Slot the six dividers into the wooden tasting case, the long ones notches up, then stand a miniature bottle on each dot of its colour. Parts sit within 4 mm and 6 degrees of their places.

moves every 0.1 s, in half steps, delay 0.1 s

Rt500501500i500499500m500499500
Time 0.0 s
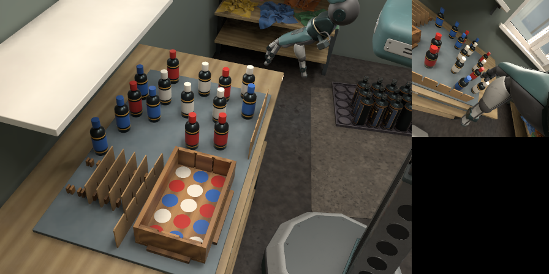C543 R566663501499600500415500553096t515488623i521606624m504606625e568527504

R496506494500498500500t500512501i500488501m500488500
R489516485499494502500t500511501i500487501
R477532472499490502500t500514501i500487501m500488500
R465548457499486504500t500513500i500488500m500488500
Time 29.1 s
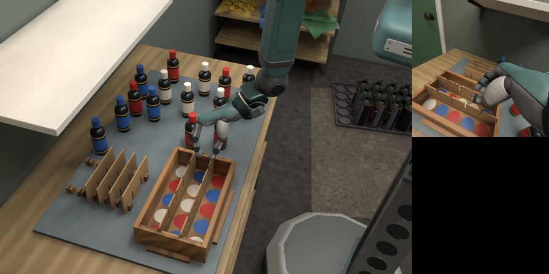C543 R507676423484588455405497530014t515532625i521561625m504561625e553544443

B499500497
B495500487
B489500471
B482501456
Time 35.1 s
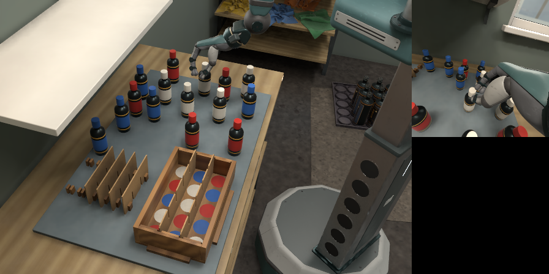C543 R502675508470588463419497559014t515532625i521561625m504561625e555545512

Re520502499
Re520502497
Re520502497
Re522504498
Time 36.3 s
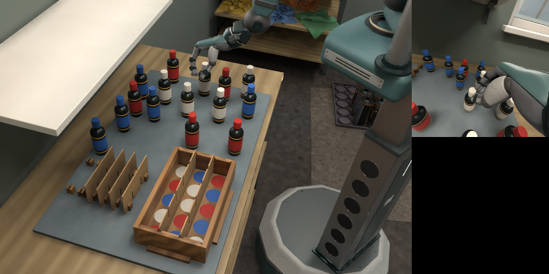C543 R502675508470588463419497559014t515532625i521561625m504561625e570548511

Re531512497
Re531512497
Re531514497
Re531516497
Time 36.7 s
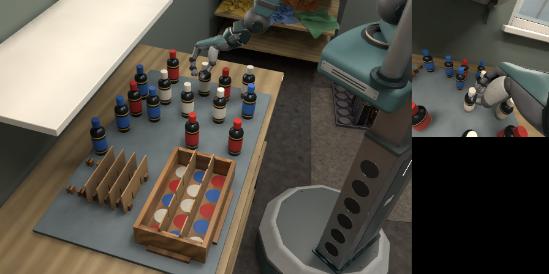C543 R502675508470588463419497559014t515532625i521561625m504561625e576550511

Re529514498
R500500500e524512499
Re520512499
R500502500e518512498
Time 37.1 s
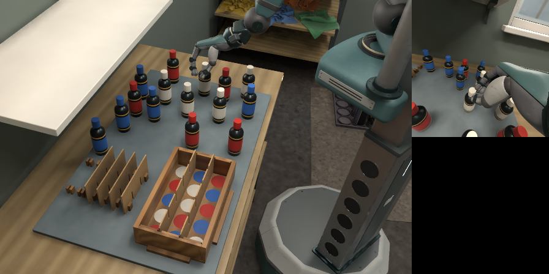C543 R502675508470588463419497559014t515532625i521561625m504561625e582553510

Re513510499
Re511508500
hold
Re504504500
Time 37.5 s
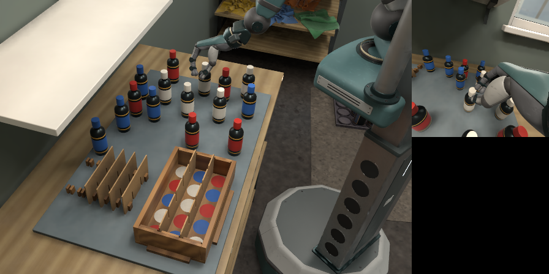C543 R502676508470588463419497559014t515532625i521561625m504561625e585555510

hold
hold
hold
hold
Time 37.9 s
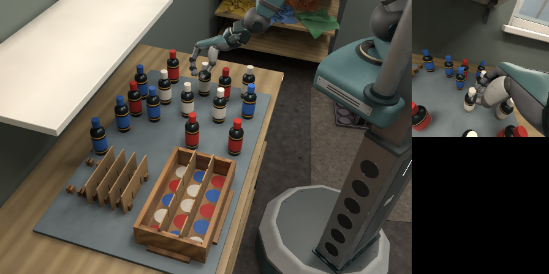C543 R502675508470588463419497559014t515532625i521561625m504561625e586555510

hold
hold
Rt500498500i500503501m500499500
Rt499488502i499515503m500492494
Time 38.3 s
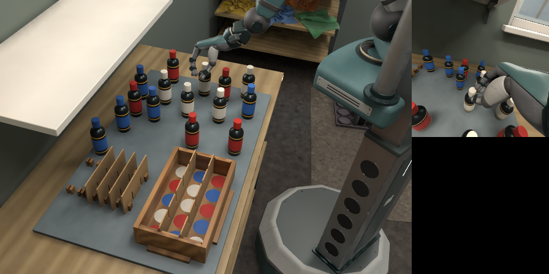C543 R502676508470588463419497559014t515532625i521561625m504561625e586555510

Rt499473502i497530502m501482474
Rt500463499i495537498m502485460
Rt501467497i496530496m501494461
Rt501479496i497517496m501500476
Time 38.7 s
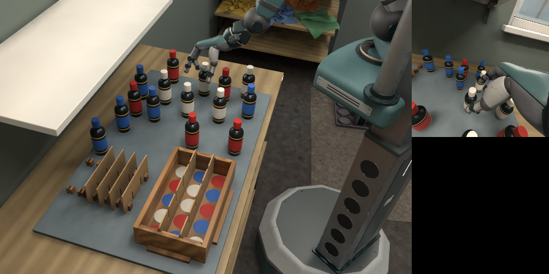C543 R502676508470588463419497559051t514503626i517595627m506543592e586555510

Rm500499489
Rm500499495
hold
Rt500502501i500499501
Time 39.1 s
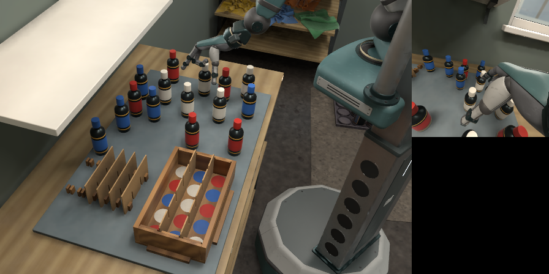C543 R502676508470588463419497559071t515488623i515606624m506543576e586555510

R495500490500498500500t500517502i500488502
R489502474497496501500
R478504451497494503500t500513500i500485501
R466504427494490504500t500508499i500488500
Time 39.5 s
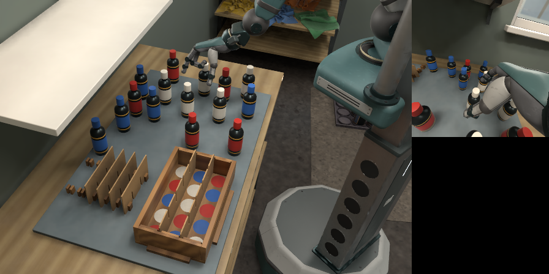C543 R500676505470587461418498558051t515503625i515595626m506544574e585556509

R458504409492488505500t500510500i500489500
R454504398492488505500t500514500i500489500
R452508396492488505500t500512500i500489500
R453510394490488505500t500510500i500489500
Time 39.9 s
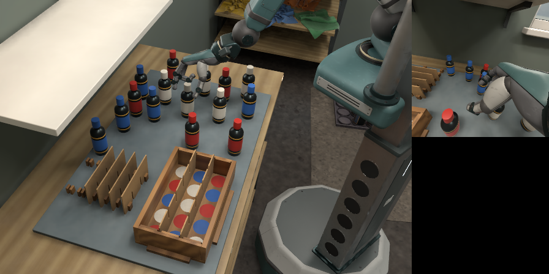C543 R491677486471584454414498551032t515515625i515580626m506544574e580560503

R453514394490490505500t500509500i500487500
R453516394490490505500t500509500i500487500
R452520396490490505500t500510500i500494500
R452524396490492505500t500504500i500494500
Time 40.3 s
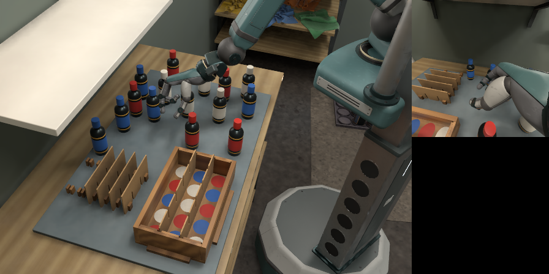C543 R481680464472580446410498544014t515526625i515566626m506544574e573567494

R454526398488492504500t500504500
R455528399488494504500t500503499i500494499
R455528399488494504500t501511497i502488496m500500497
R455528401488494504500t500502500i500500499m501500500
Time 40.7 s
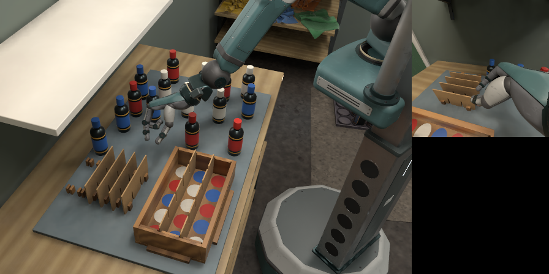C543 R471685442474575439408500539005t515531624i516560625m506544574e566579484

R459528413490494503500i499503501m500500501
R468528432493496502500
R481524460495498502500
R493518484
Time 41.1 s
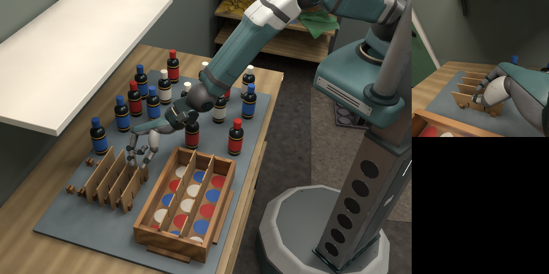C543 R464690427475571434407501536004t515533624i515561625m506544574e561592476

R498512499
hold
hold
hold
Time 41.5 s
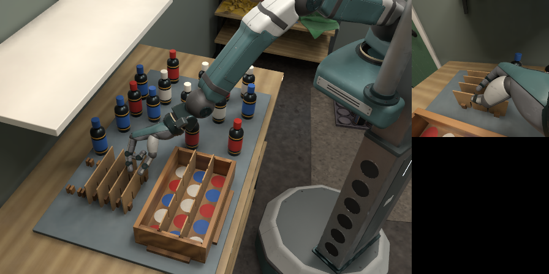C543 R462693424475570433407500536004t515533625i515561626m506544575e560596475

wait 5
R500510500
R500522500499500497500
R500528500
R501528503
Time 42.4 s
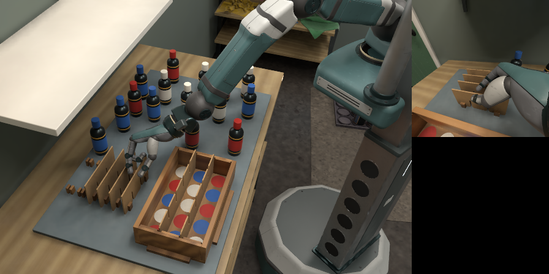C543 R462696424475570433407501536004t515533625i515561626m506544575e560597475

R501516503500500500500
hold
R500500500
R500500500t500506500i501494500
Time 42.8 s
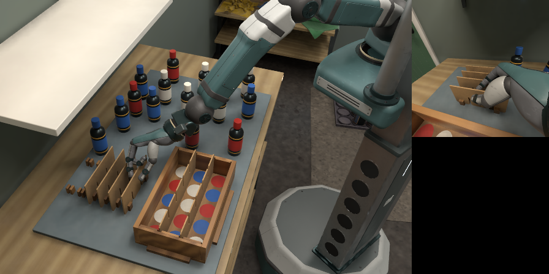C543 R462699425475570433407501536004t515533625i515561626m506544575e559600475

hold
Rt500506500i501493500
Rt500505500i501493500
Rt500505500
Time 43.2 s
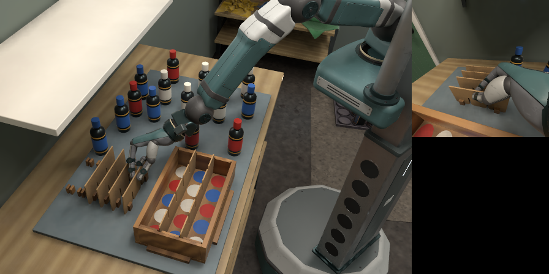C543 R462699425475570433407501536000t515538625i516555626m506544575e559600475

Rt500503498i501496498m500500499
R497500501t500507497i501493497m500500497
Rt501509496i501493497
Ri501495498m500500497
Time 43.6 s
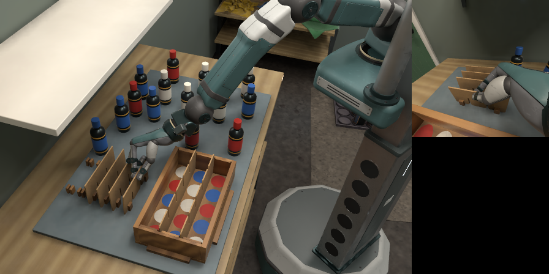C543 R462699425475570433407501536000t515538625i517551625m506544573e559600475

Rt501509497i500497498m500500497
Ri500497498m500500497
hold
Rm501500497
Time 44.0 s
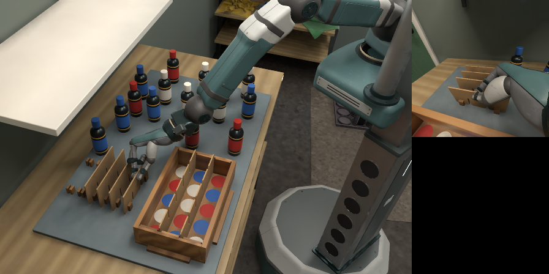C543 R462699425475570433407501536000t515537625i517551625m506544569e559600475

R500492500
R500478500m500500497
R503464497502498501500
R505454491506494500500t501510497m500500497
